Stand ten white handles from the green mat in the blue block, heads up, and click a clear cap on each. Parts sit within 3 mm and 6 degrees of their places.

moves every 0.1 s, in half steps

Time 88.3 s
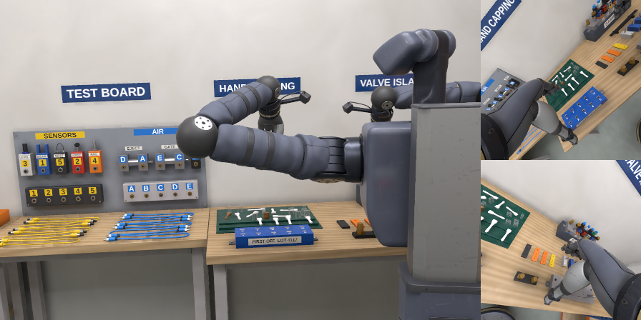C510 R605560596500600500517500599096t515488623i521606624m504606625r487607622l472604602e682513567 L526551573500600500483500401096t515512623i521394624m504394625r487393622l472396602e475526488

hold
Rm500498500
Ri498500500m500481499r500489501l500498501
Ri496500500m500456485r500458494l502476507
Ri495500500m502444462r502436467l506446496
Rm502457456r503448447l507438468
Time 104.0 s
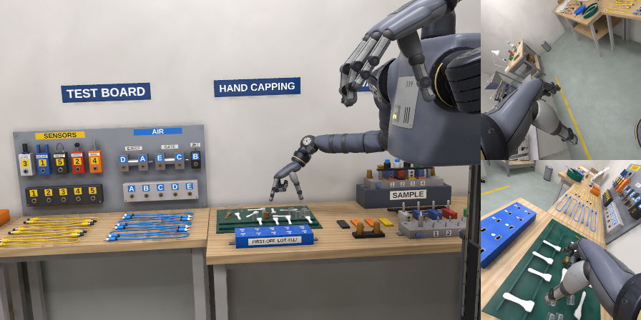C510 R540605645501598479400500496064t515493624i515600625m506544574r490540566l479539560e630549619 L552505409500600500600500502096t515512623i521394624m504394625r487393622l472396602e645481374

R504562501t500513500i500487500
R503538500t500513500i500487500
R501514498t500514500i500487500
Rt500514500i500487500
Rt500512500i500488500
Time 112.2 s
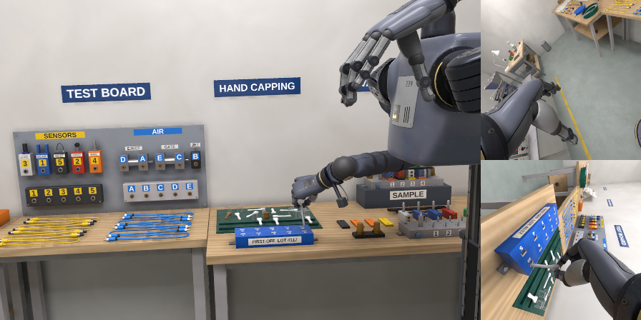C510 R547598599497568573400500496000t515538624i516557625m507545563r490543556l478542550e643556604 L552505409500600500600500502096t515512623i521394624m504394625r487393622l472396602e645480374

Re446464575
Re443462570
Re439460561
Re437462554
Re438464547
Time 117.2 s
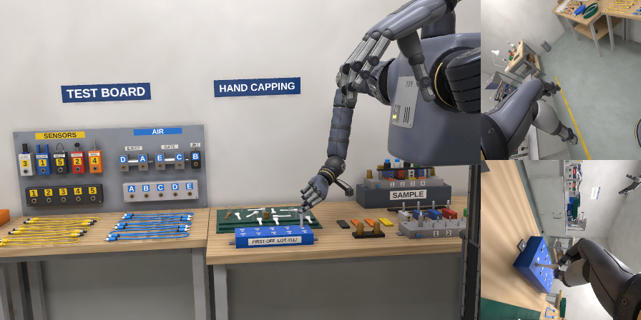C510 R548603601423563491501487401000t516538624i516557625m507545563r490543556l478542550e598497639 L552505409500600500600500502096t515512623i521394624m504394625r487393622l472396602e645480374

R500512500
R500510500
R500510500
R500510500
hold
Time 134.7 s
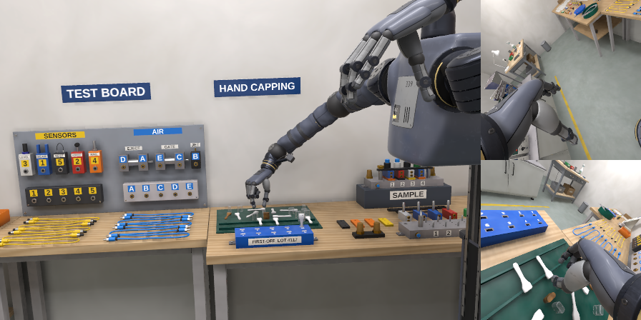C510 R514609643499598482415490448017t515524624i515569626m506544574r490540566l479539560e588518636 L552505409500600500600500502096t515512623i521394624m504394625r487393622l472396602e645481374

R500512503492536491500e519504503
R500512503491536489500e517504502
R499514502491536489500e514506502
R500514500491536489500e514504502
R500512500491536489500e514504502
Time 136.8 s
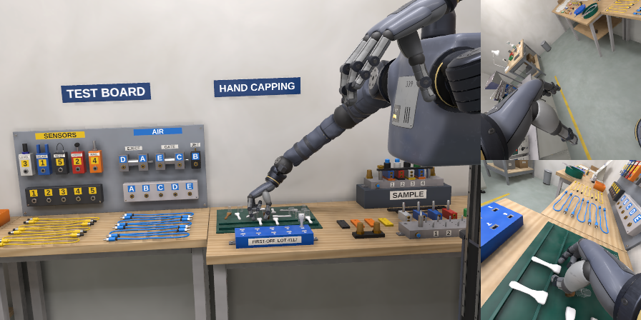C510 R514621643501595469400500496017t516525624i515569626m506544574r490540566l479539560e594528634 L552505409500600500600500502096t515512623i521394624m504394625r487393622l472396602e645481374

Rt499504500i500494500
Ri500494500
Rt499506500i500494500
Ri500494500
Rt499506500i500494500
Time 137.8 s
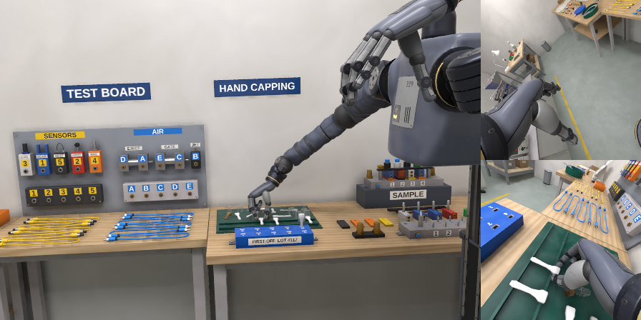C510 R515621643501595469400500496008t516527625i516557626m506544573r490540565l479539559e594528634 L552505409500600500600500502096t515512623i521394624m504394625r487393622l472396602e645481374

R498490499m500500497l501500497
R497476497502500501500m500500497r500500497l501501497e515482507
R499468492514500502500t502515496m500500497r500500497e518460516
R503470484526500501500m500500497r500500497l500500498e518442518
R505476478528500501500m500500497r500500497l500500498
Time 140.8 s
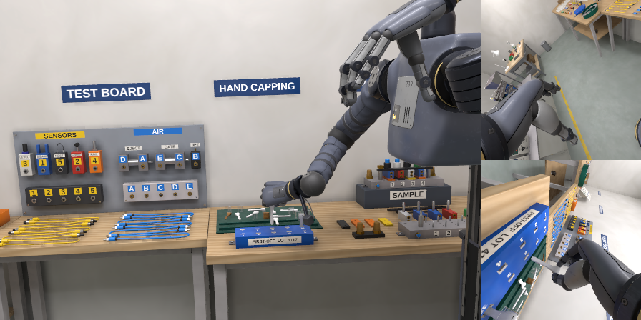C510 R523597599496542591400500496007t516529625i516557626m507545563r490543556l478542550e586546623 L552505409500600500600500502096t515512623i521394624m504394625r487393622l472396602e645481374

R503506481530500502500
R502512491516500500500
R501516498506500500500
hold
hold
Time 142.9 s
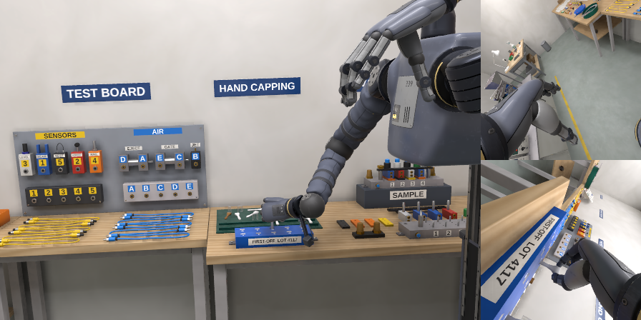C510 R522606597498531595400505497007t516529625i516557626m507545563r490543556l478542550e583555615 L552505409500600500600500502096t515512623i521394624m504394625r487393622l472396602e645481374

hold
R500504500
hold
hold
Rt501513497
Rt501506499i501495499
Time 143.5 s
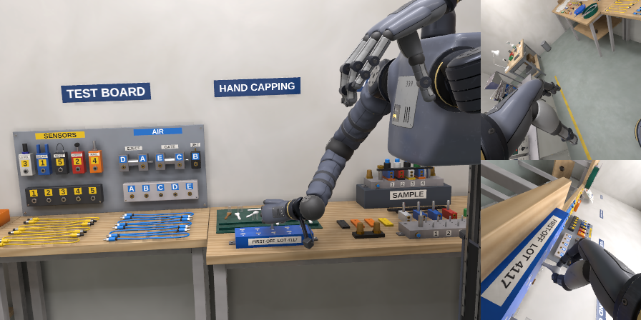C510 R522607597498531595400505497007t516529625i516557626m507545563r490543556l478542550e583555615 L552505409500600500600500502096t515512623i521394624m504394625r487393622l472396602e645481374

Rt500499500i500501500
Rt500498500i500502500
Rt500497500i499503500
Rt500496500i499504500
Rt500493499i499510499m500500502r500499502l500499501
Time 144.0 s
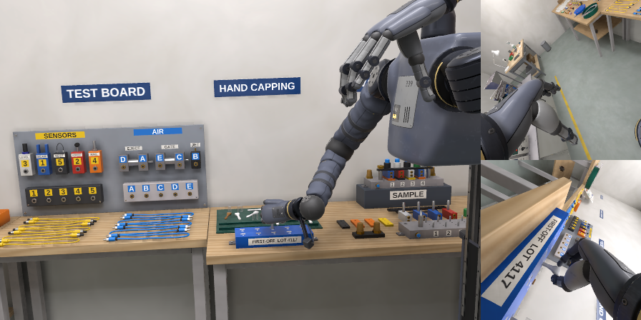C510 R522608597498531595400505497013t516525625i515562626m507545563r490543556l478542551e583555615 L552505409500600500600500502096t515512623i521394624m504394625r487393622l472396602e645481374

Rt500497499m500499506r500498506l501498505
Rt499500500m500499505r500498504l500498504
Ri500502500m500499507r500497505l501498506
Rm500501504r500498504
Rt500501500l501499504
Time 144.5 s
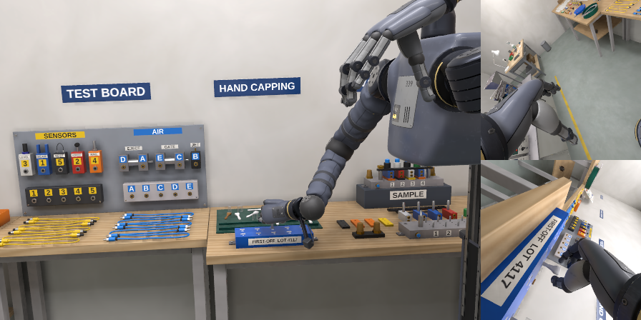C510 R522608597498531595400505497018t515524625i515570625m507544571r490539563l479539557e583555615 L552505409500600500600500502096t515512623i521394624m504394625r487393622l472396602e645481374

R500498500m500500502r500500502
R500496500r500500502
R500492500r500501501
R500482500m499500502r500501501
R500470500r500501501
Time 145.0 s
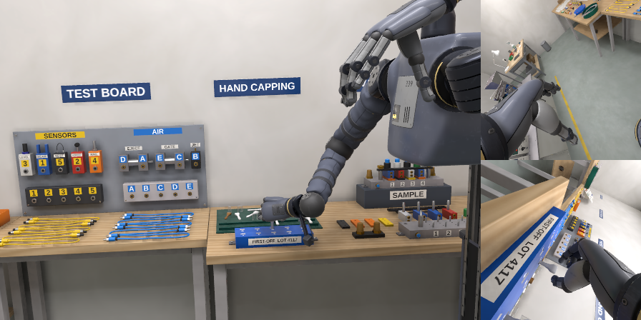C510 R522605597498531595400505497017t515524625i515570625m506544573r490540565l479539559e583554615 L552505409500600500600500502096t515512623i521394624m504394625r487393622l472396602e645481374

R500474506497506503500m500500502
R501486514493512508500
R500496521490520512500
R501498527485528514500
R501500533484532515500
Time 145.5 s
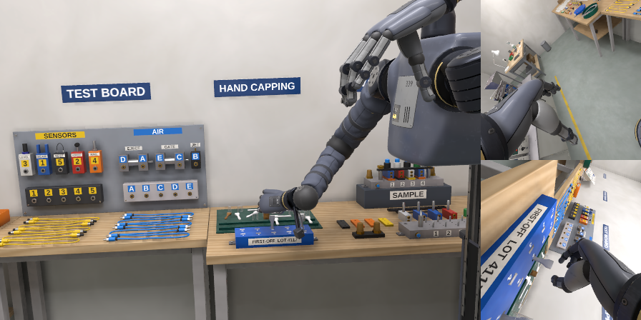C510 R523602602511540591401496514017t515524625i515570625m507544574r490540566l479539559e584554616 L552505409500600500600500502096t515512623i521394624m504394625r487393622l472396602e645481374

R501500538484532515500
R502500544484532515500
R504502548483532517500e506490511
R503504552484532518500e507488514
R503504555486532517500
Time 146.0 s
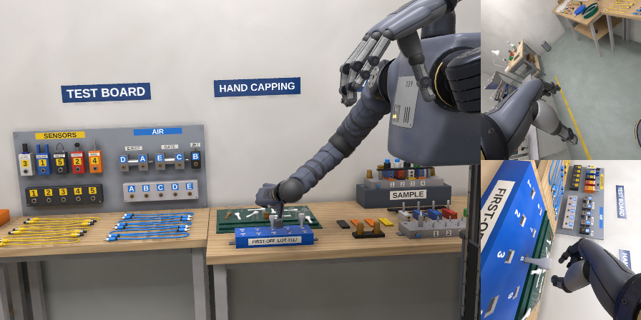C510 R524604614529555578411486543017t515524625i515570625m507544574r490540566l479539559e586552619 L552505409500600500600500502096t515512623i521394624m504394625r487393622l472396602e645481374

R504506556484532515500
R506508558483532517500
R506508558483530517500
R506508561483530517500
R506510561483532517500
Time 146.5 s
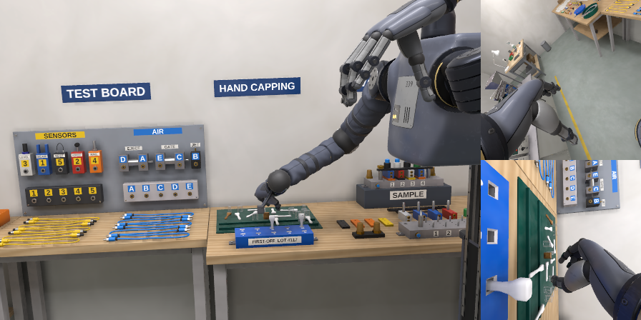C510 R526606629539571558430483569017t515524625i515570625m507544574r490540566l479539559e590549622 L552505409500600500600500502096t515512623i521394624m504394625r487393622l472396602e645481374

R506512561484532515500
R505510559484532515500
R507510556484532515500
R508510555484530518500e508484512
R507512553484530518500
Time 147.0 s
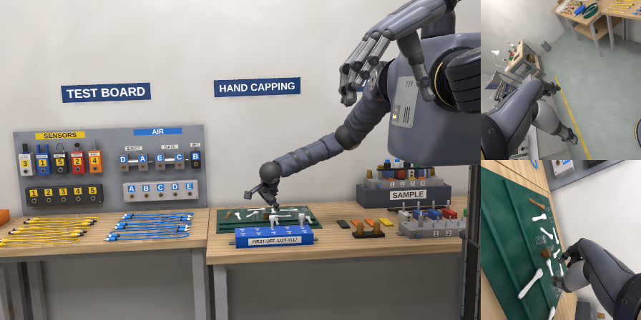C510 R528610643541585534456486588017t515524625i515570625m507544574r490540566l479539559e593546625 L552505409500600500600500502096t515512623i521394624m504394625r487393622l472396602e645481374

R507512551483532517500
R506512545484532515500
R506510542484532515500
R506512536484530515500
R505512528487526515500
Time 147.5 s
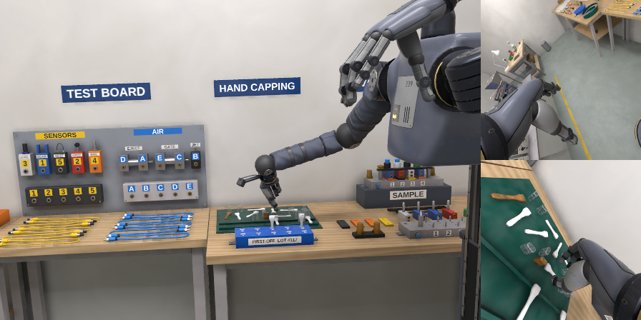C510 R529614654534593509484496599017t515524625i515570625m507544574r490540566l479539559e594545626 L552505409500600500600500502096t515512623i521394624m504394625r487393622l472396602e645481374

R505512522490522512500
R503508515493514508500
R500504506
hold
R500500500500500500500
hold
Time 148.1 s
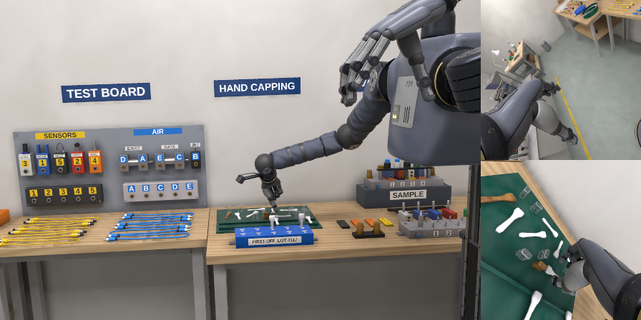C510 R529615656531595502493500600017t515524625i515570625m507544574r490540566l479539559e594546625 L552505409500600500600500502096t515512623i521394624m504394625r487393622l472396602e645481374

hold
R500510500
R501526498
R500532497
R500528497
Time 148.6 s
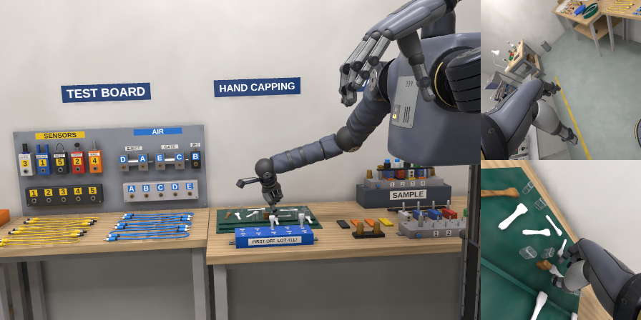C510 R529620656531595502493500600017t515524625i515570625m507544574r490540566l479539559e593548624 L552505409500600500600500502096t515512623i521394624m504394625r487393622l472396602e645481374

R498520499
R502512501
R502506501
hold
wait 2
Rt500506500i500496500
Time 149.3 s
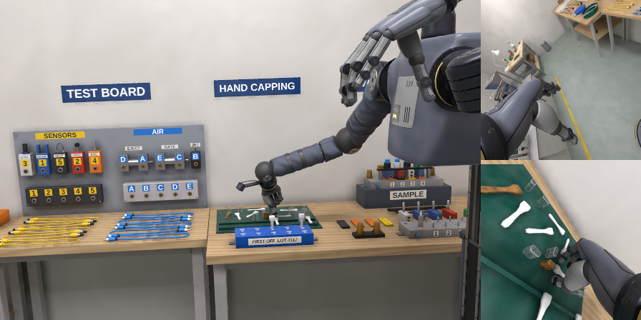C510 R529622656530595502493500600017t515524625i515570625m507544574r490540566l479539559e593549623 L552505409500600500600500502096t515512623i521394624m504394625r487393622l472396602e645481374

hold
Ri500495500
Rt500507499i500495500
Ri500495500
Rt501506499i501495500
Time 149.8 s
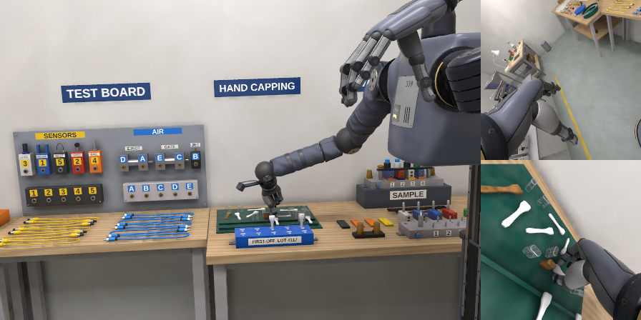C510 R529622656531595502493500600008t514530624i515563625m507544574r490540566l479539559e593549623 L552505408500600500600500502096t515512623i521394624m504394625r487393622l472396602e645481374

Rt501505500i501495500
Rt501502499i501497499
Rt501506498i501493498m500500498r500500498l500501499
Rt501510496i501489496m500500497r500500497l501500497
R500498497
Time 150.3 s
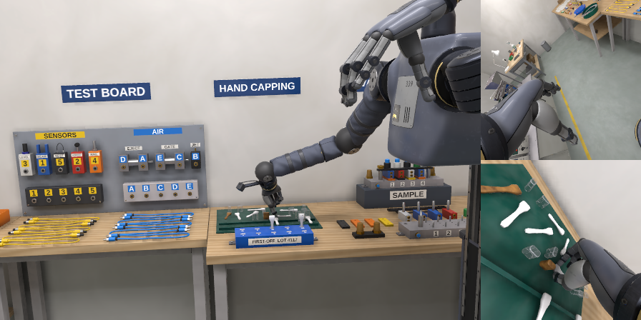C510 R529622656531595503493499600005t515532624i515562625m507544573r490540564l479539558e593549623 L552505409500600500600500502096t515512623i521394624m504394625r487393622l472396602e645481374

R500484497t501510497i502488496m500500497r500500497l501500497
R500472500497498500500t500508498i501492497m500500497r500500497
R501470496493494505500t500504499i501495499m500500497l500500498
R503476490488488511500i501496499m500500497r500500497l500501498
R505482485481482516500m500500497r499501498
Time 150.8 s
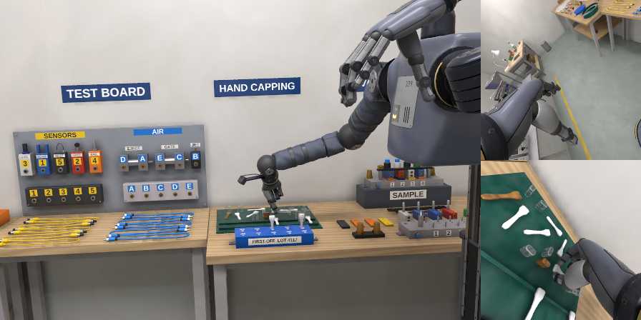C510 R530617654527596499489504599006t515532624i516561625m507544569r491540560l479539554e597545626 L552505409500600500600500502096t515512623i521394624m504394625r487393622l472396602e645481374

R507482482477480520500e551450533
R507482477476478522500l500501500
R507480474476478522500r500501500
R506482471476478522500
R506482468475476523500
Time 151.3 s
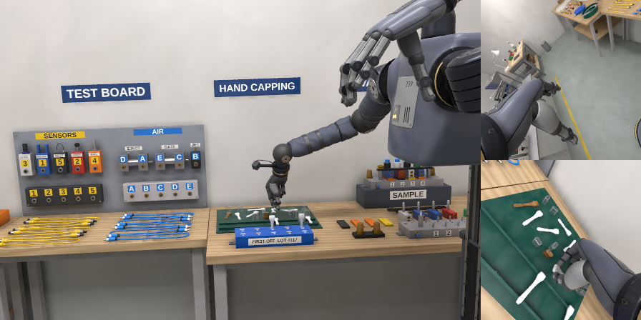C510 R531612647510598483467520592006t515531624i516561625m507544567r490541559l479541554e610531633 L552505409500600500600500502096t515512623i521394624m504394625r487393622l472396602e645481374

R506484466473476522500
R506484463475478520500
R507484461476478522500
R508484462476478522500
R508484460476478522500
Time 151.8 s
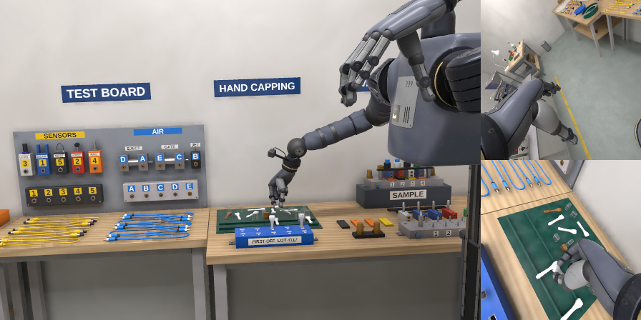C510 R532608637497592462444530577006t515531624i516561625m507544567r490541559l479541554e623527633 L552505409500600500600500502096t515512623i521394624m504394625r487393622l472396602e645481374

R507484458476476522500
R507486458476476522500
R505486460476478522500t501506499i501494498
R507486458476478522500t501508499i501493498m500500499r500501499l500500499
R507484458476476522500m500500498r500501498
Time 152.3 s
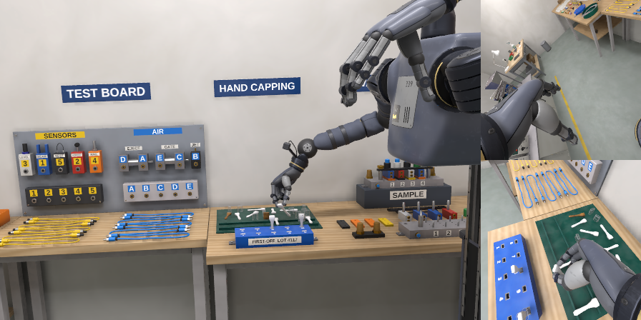C510 R533603625490580441423531556006t515531624i516561625m507544566r490542559l478541553e632530629 L552505409500600500600500502096t515512623i521394624m504394625r487393622l472396602e645481374

R504486459473476522500t501505499i500496499
R504486459473476522500m499500500r499500500
R505490460476478522500r500500501l501500501
R503490463476478522500m500500502
R503492466476476522500
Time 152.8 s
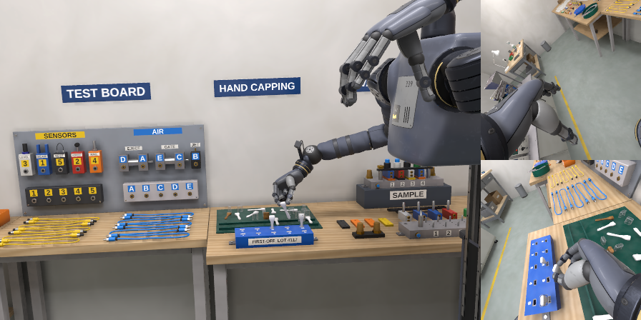C510 R534599614490563423408524532006t515531624i516561625m506544566r490542559l479541553e635542622 L552505409500600500600500502096t515512623i521394624m504394625r487393622l472396602e645481374

R502494467476476522500
R503496469476476522500
R502496473476476522500
R501498477476478522500
R501500480477478520500
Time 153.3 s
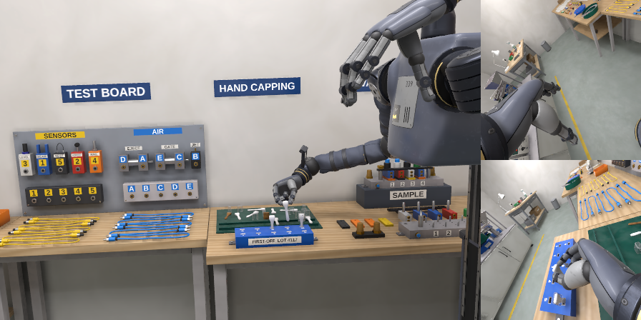C510 R535597605497543410401509508006t515531624i516561625m507544567r490542559l479541554e629554615 L552505409500600500600500502096t515512623i521394624m504394625r487393622l472396602e645481374

R502502483481482516500
R500504487488488511500
R501510493493494505500
R501514498
R500510500
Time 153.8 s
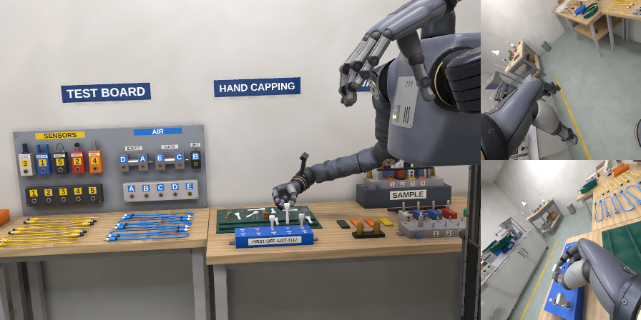C510 R536599602503533406400500497006t515531624i516561625m507544567r490542559l479541554e623559613 L552505409500600500600500502096t515512623i521394624m504394625r487393622l472396602e645481374

hold
hold
hold
R500504503502498501500
R499508504503496503500
R497510503
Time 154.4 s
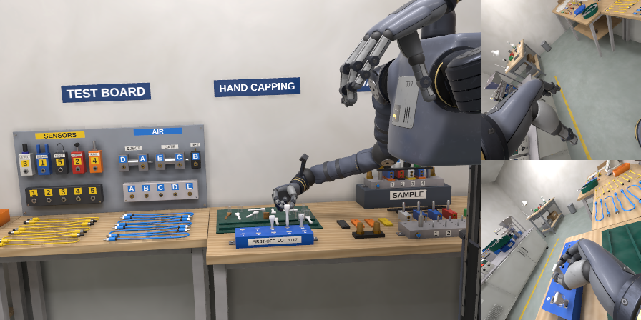C510 R535600603504534406400500496006t515531624i516561625m507544567r490542559l479541554e621559613 L552505409500600500600500502096t515512623i521394624m504394625r487393622l472396602e645481374

R497510500502498501500
R500512500
R501512498
R501512498
R500510500
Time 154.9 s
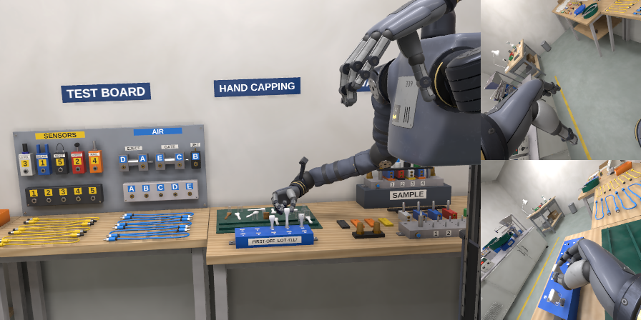C510 R535603603504535406400499495006t515531624i516561625m507544567r490542559l479541554e620560612 L552505409500600500600500502096t515512623i521394624m504394625r487393622l472396602e645481374

R500510500t499505499
R500512500
R500512500
R500512500
R500512500
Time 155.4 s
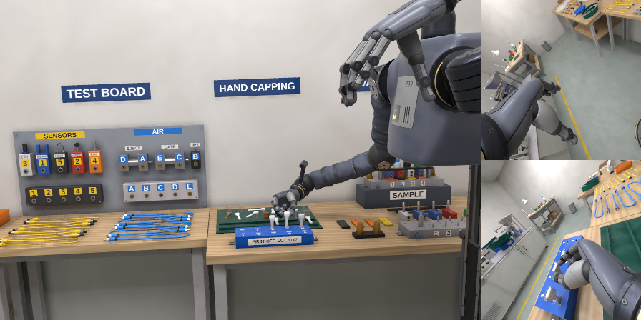C510 R535606603504535406400499495006t514531625i516561625m507544567r490542559l479541554e618561611 L552505409500600500600500502096t515512623i521394624m504394625r487393622l472396602e645481374

R500512500
R500510500
R500506500
hold
hold
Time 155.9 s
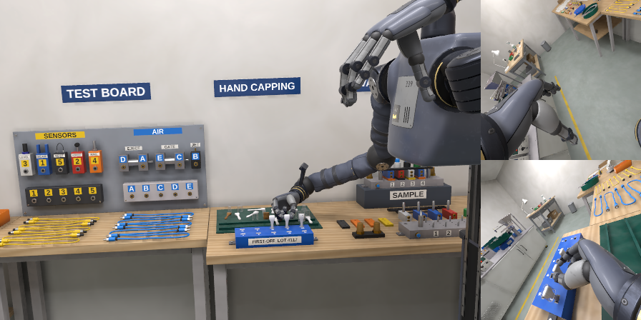C510 R535608603504535406400499495006t514531625i516561625m507544567r490542559l479541554e617562611 L552505409500600500600500502096t515512623i521394624m504394625r487393622l472396602e645481374

Rt501504499i501497499
Rt500502500i500499500
Rt500499500i500501500
Rt500498500i500502500
Rt500496500i500503500
Rt500495500i500504500
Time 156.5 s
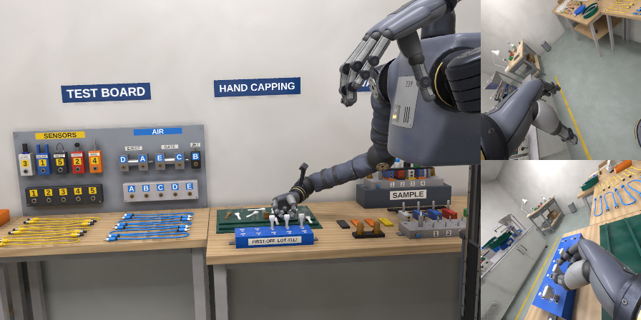C510 R535608603504535406400499495010t514529625i516564625m507544567r490542559l479541554e617562611 L552505409500600500600500502096t515512623i521394624m504394625r487393622l472396602e645481374

Rt500494500i499505500m500500502r500499503l500499502
Ri499504500r500498503l500500503
Rt501498500r500498504
Rm500500502r500498503l500500503
Ri500501500r500500502
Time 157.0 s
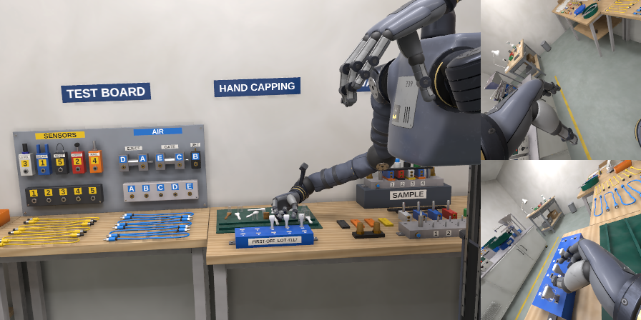C510 R535608603504535406400499495017t515524625i515569625m507544569r490540564l479540557e617562611 L552505409500600500600500502096t515512623i521394624m504394625r487393622l472396602e645481374

Rm499500502r500500502
Rm499500502l500499501
R500496500m500500502r500500502
R500490500m500500502
R500474500m500500502l501500501
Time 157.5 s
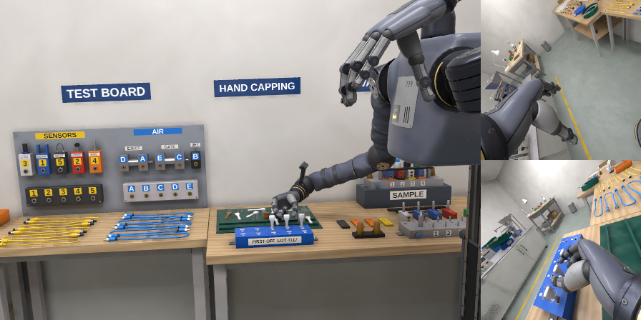C510 R535607603504535406400499495018t515524625i515570625m506544572r490540566l478539559e618562611 L552505409500600500600500502096t515512623i521394624m504394625r487393622l472396602e645481374

R502462501m500500502
R506468511510500501500
R515484523518500500500e527474521
R523498535528500501500m500500501e531468522
R529506546534502503500e534468519
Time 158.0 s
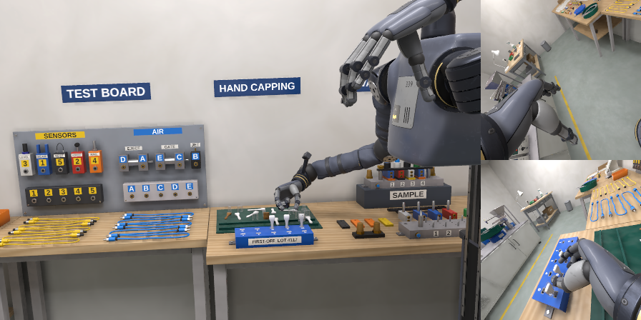C510 R539602609504550413400499495018t515524625i515570625m506544574r490540566l479539559e624556615 L552505409500600500600500502096t515512623i521394624m504394625r487393622l472396602e645481374

R537508555538502501500
R540510561538500501500
R542510565538500501500
R545514568538500501500
R545516568541500501500
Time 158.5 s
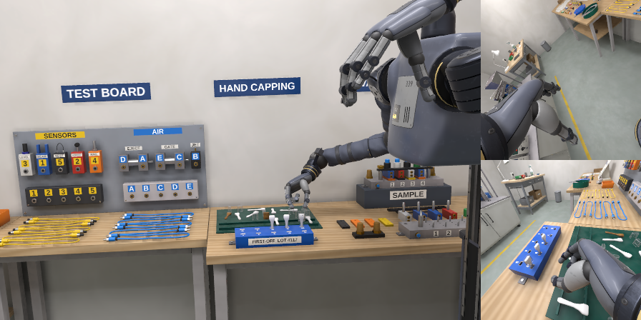C510 R550606627502577436400499496018t515524625i515570625m506544574r490540566l479539559e634548618 L552505409500600500600500502096t515512623i521394624m504394625r487393622l472396602e645481374

R543518563541500501500
R538518557540502500500
R534520550538502501500
R527520539533500502500e525488495
R521520528526500501500
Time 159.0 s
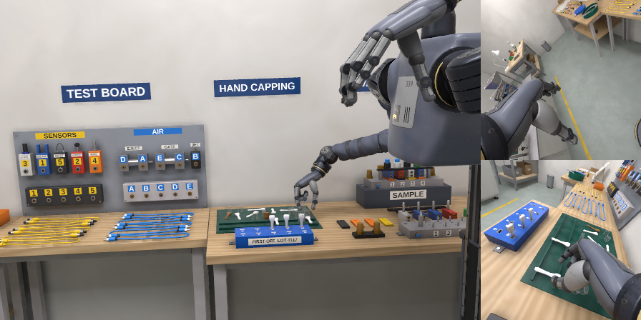C510 R559612641501594465400500496018t515524625i515570625m506544574r490540566l479539559e642544617 L552505409500600500600500502096t515512623i521394624m504394625r487393622l472396602e645481374

R511514518516500500500
hold
hold
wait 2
R498514499
R498528499
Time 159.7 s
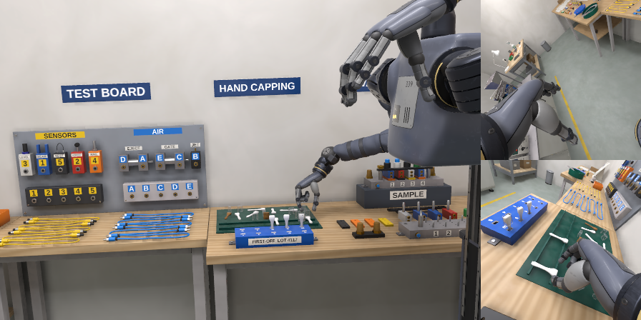C510 R560614643501595469400500497018t515524625i515570625m506544574r490540566l479539559e643544616 L552505409500600500600500502096t515512623i521394624m504394625r487393622l472396602e645481374

R498532499
R498526499
R500518500
R500512500
hold
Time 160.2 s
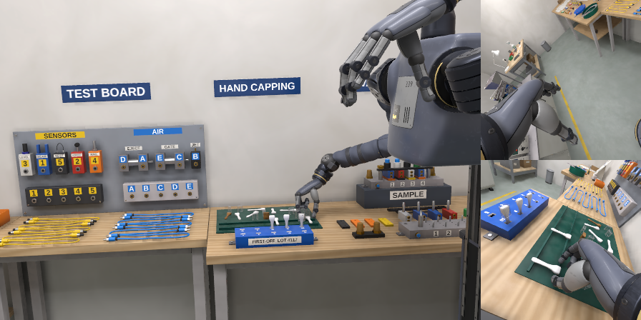C510 R559620642501595469400500497018t515524625i515570625m506544574r490540566l479539559e640547615 L552505409500600500600500502096t515512623i521394624m504394625r487393622l472396602e645481374

hold
Rt500501500
R501504498498500499500
hold
Rt500505500i500496500
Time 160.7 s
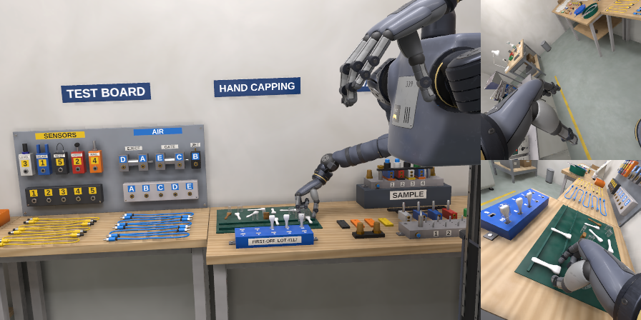C510 R559620642501595469400500497017t515524625i515570625m506544574r490540566l479539559e640547616 L552505409500600500600500502096t515512623i521394624m504394625r487393622l472396602e645481374

Rt500506500i500495500
Ri500495500
R500504500t500507499i500494500
Rt500508499i500495500
Ri501494500
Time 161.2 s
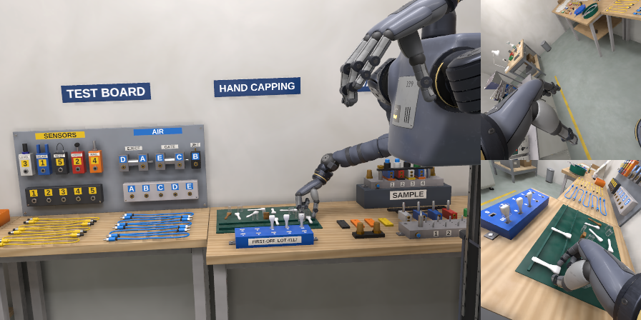C510 R560620642502595469400501497011t515527625i515562626m506544574r490540566l479539559e640547616 L552505408500600500600500502096t515512623i521394624m504394625r487393622l472396602e645481374

Ri501494500
Rt500508499i501494500
Rt500505499i500497499
Rt501510497i501493497m500500498r500500498l500500499
Rt501514496i502490496m500500497r500500497l500500497
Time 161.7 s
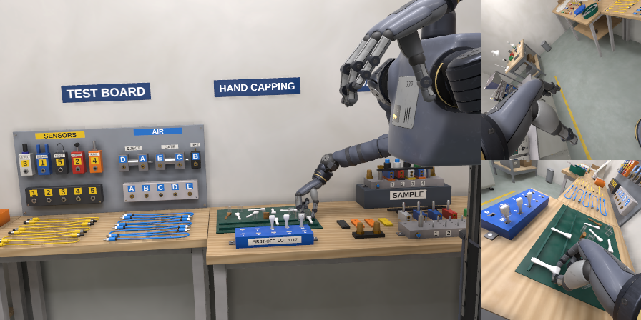C510 R560620643502595469400501497007t515528625i516558625m506544573r490540565l479540559e640547616 L552505408500600500600500502096t515512623i521394624m504394625r487393622l472396602e645481374

Rt501515496i502490496
R498500499i501490497m500500497r500500497
R498488499m500500497r500500497l501500498
R497470497503500500500m500500497l501501498
R495452485516500500500i502488496m500500497r500500497l500501498
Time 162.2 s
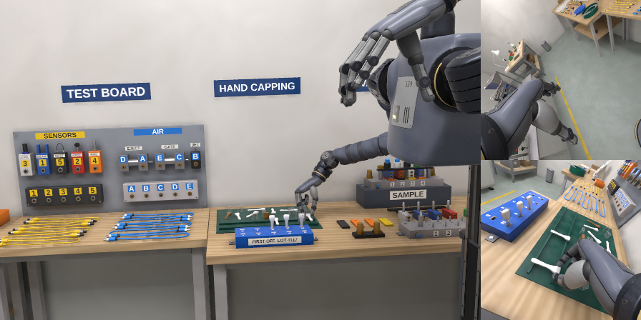C510 R559616642502596471400501497006t515530625i516559626m506544569r491540561l479540555e641546616 L552505409500600500600500502096t515512623i521394624m504394625r487393622l472396602e645481374

R490442468527500502500m500500497r500500497l500500498
R485440450536500502500e551474481
R477440438538498501500m500500497r500501497l500500498e541502464
R470440427540498503500e528540445
R467440422540500503500e514556441
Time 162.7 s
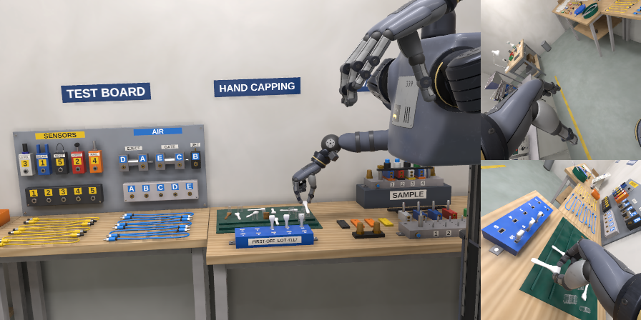C510 R554601628500600504400500496006t515530625i516559626m507544565r491541557l479540552e653544609 L552505409500600500600500502096t515512623i521394624m504394625r487393622l472396602e645481374

R465440418538500501500m500501498r499501499l500501499e499550455
R464444413538500501500
R463460411540500503500
R463478411541500501500m500500499r500502499l500501499
R464496413541500501500
